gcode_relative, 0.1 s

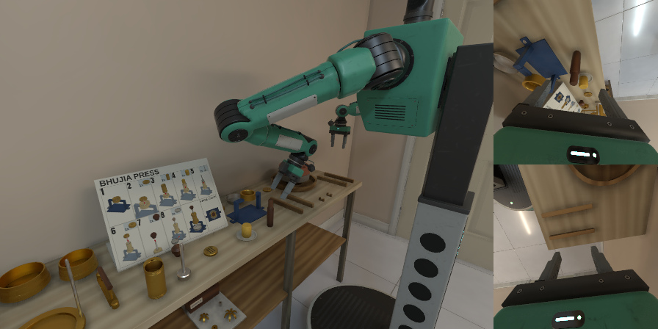R 459 -443 215, 0 0 -100, 100 -1 0, 60. L 370 248 157, 24 44 -86, -86 50 1, 96. Base. Camera -178 966 550, 68 -67 -30, -70 -71 0

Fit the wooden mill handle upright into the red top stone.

T2 G91 G1 X1.1 Y0.9 Z-1.7
